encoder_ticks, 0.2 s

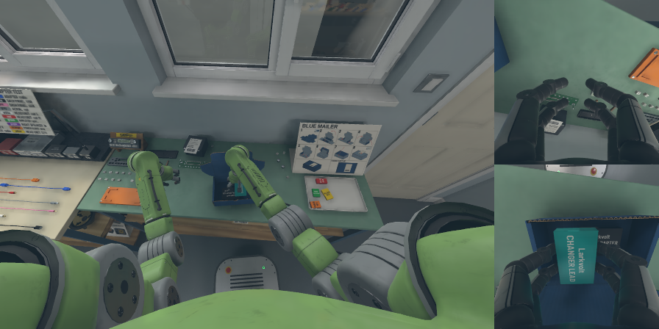R joints -27 -6 62 37 37 -114 -26, 480 6 103, 0 -1 -100, -1 100 -1, 52, tips 18 -34 146, 18 34 146, -18 34 146, -18 -34 146. L joints 20 -12 48 71 40 -113 -63, 518 346 141, 26 4 -97, -17 99 0, 26, tips 18 21 147, 18 -21 147, -18 -21 147, -18 21 146. Torso joints 824. Base. Camera 104 -3 859, 56 -4 -83, -6 -100 0
1737,1982,2750,2465,2468,755,1754,52,18,-34,146,18,34,146,-18,34,146,-18,-34,146,2279,1915,2592,2854,2500,768,1330,26,18,21,147,18,-21,147,-18,-21,147,-18,21,146,824,0,0,2048

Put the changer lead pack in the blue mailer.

1683,2098,2656,2399,2437,825,1773,37,18,-21,144,18,15,142,-18,16,142,-18,-15,142,2279,1915,2593,2854,2501,767,1330,26,18,21,147,18,-21,146,-18,-21,147,-18,21,146,824,0,0,2048
